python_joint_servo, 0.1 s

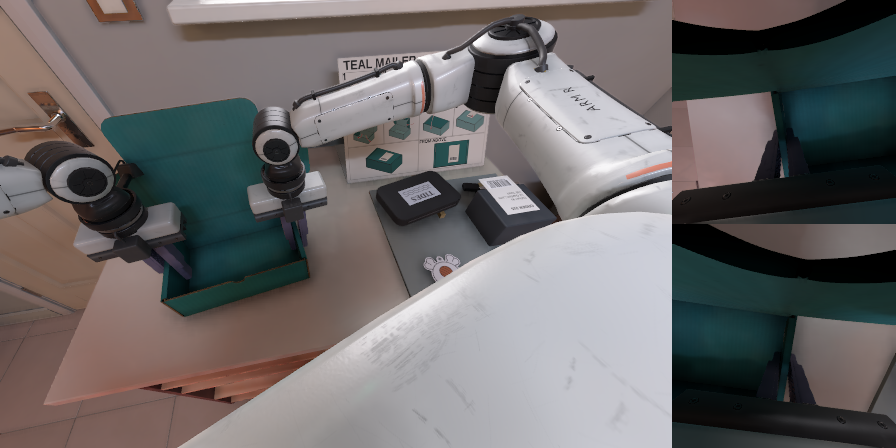R joints 95 32 -107 102 91 -76 81, 443 -127 886, 1 0 -100, -20 -98 0, 14. L joints 100 24 -114 89 100 -70 50, 492 110 889, 1 0 -100, -20 -98 0, 10. Torso joints 375. Base. Head -31 52. Camera 131 -39 1338, 54 -32 -78, -51 -86 0
right.servo_j([1.660, 0.564, -1.861, 1.785, 1.589, -1.318, 1.414])
right.gripper.move(0.014)
left.servo_j([1.753, 0.415, -1.997, 1.548, 1.751, -1.222, 0.865])
left.gripper.move(0.010)
torso.move(0.375)
base.move(0.000, 0.000, 0.000)
head.move(-0.539, 0.899)

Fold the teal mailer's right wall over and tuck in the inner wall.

right.servo_j([1.658, 0.566, -1.860, 1.790, 1.589, -1.318, 1.416])
right.gripper.move(0.021)
left.servo_j([1.752, 0.417, -1.999, 1.559, 1.747, -1.221, 0.874])
left.gripper.move(0.024)
